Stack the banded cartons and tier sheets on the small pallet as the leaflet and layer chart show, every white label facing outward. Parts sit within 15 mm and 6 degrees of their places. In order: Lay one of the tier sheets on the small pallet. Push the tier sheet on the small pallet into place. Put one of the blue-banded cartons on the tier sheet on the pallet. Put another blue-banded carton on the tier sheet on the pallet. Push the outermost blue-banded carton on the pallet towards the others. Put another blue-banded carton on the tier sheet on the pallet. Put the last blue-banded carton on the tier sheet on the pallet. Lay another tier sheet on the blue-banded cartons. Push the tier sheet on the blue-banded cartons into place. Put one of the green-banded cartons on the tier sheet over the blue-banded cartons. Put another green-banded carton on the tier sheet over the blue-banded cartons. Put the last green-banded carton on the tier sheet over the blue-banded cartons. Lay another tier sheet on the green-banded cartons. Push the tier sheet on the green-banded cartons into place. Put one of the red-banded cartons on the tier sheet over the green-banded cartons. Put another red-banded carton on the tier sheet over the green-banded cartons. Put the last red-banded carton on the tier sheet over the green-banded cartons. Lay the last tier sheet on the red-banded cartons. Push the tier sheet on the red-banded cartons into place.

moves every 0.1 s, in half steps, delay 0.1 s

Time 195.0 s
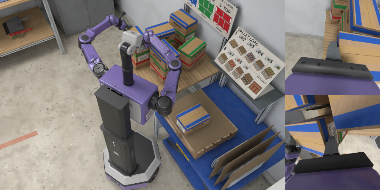C554 R495866635477587544540550423000e547821536 L474865689573561531541496409000e391823600

R492500516 L511500480
hold
hold
R494500511
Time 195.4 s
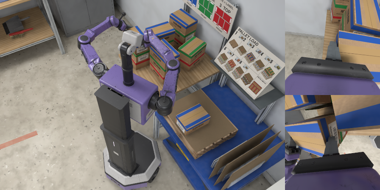C554 R495866635478588542541548422000e545821537 L474865689572561532543497410000e391823600

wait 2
R494492511 L512492482
R492478512 L512478482
R492456512 L512456482
R492428512 L514428481
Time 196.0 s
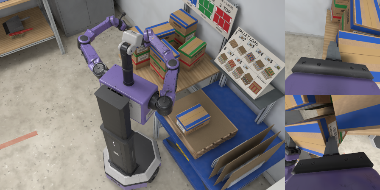C554 R495866636478589541541546422000e544821537 L473865689572561532543497410000e390823599

R492398508 L515400479
R493380503 L516382476
R494370502 L516372476
R495370504 L517372478
